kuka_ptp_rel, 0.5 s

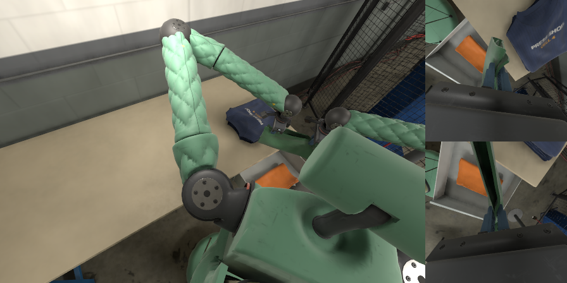R joints 104 44 -106 131 84 -77 -8, 599 -102 1092, 16 2 -99, 98 9 16, 8. L joints 113 39 -115 132 -95 71 7, 583 85 1092, 17 1 -98, 98 9 17, 8. Torso joints 757. Base. Camera -104 207 1828, 55 14 -82, 37 -92 9

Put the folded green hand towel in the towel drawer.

R: PTP_REL {A1 -1.47, A2 1.11, A3 -0.45, A4 -1.86, A5 -1.23, A6 2.73, A7 -16.46}
R: GRIP(4.1)
L: PTP_REL {A1 -1.17, A2 -3.49, A3 -0.11, A4 1.42, A5 -0.86, A6 1.84, A7 17.93}
L: GRIP(6.9)
